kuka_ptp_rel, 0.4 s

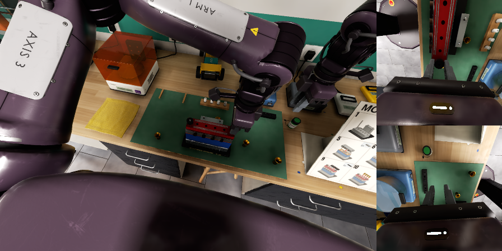R joints 123 40 -128 91 -74 24 39, 530 -266 945, 0 0 -100, -99 -13 0, 24. L joints 117 0 -108 98 -68 24 98, 400 -70 929, 1 0 -100, 100 0 1, 23. Torso joints 665. Base. Camera 122 15 1360, 50 13 -86, 24 -97 0

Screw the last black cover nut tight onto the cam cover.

R: PTP_REL {A1 0.03, A2 -0.01, A3 0.02, A4 0.05, A5 -0.02, A6 -0.01, A7 0.04}
L: PTP_REL {A1 -0.17, A2 -0.14, A3 -0.24, A4 -0.01, A5 0.05, A6 -0.13, A7 -0.23}
L: GRIP(15.3)
